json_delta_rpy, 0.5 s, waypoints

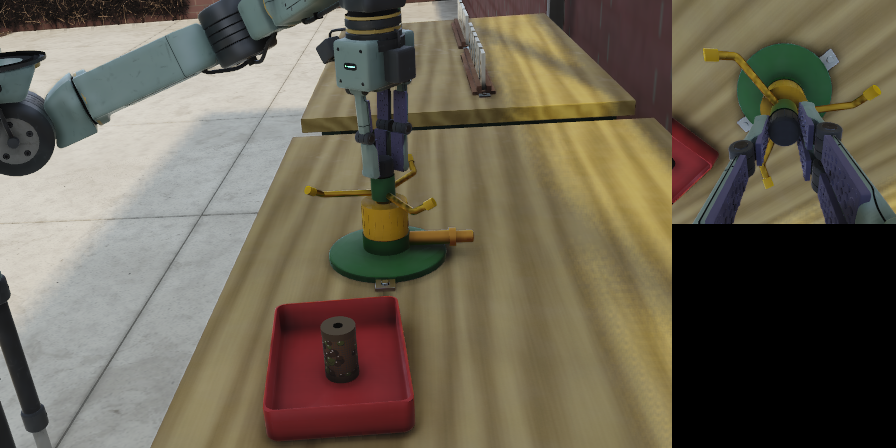R 654 -375 131, 0 0 -100, 90 44 0, 26. Base. Camera 339 -1166 431, 28 87 -41, 94 -34 -8

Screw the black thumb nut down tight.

{"arm": {"position": {"x": 0.5, "y": 0.8, "z": 0.0}, "rotation": {"roll": 0.0, "pitch": 0.0, "yaw": -0.3}, "grip": 0.30}}
